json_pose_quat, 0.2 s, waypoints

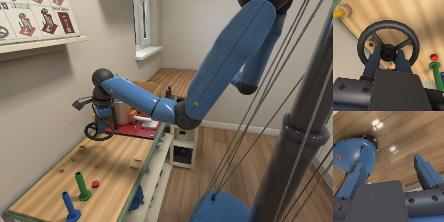R 323 -467 142, 0 0 -100, 0 -100 0, 94. L 578 321 159, 25 7 -97, -87 44 -20, 31. Base. Camera 27 688 557, 46 -75 -47, -85 -53 1
{"right": {"position": [0.323, -0.467, 0.142], "rotation": [0.000, -1.000, 0.000, 0.000], "gripper": 0.094}, "left": {"position": [0.578, 0.321, 0.159], "rotation": [0.126, -0.525, 0.841, -0.039], "gripper": 0.031}, "base": [0.000, 0.000, 0.000]}

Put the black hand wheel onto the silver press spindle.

{"left": {"position": [0.597, 0.278, 0.201], "rotation": [0.190, -0.517, 0.831, -0.079], "gripper": 0.001}}
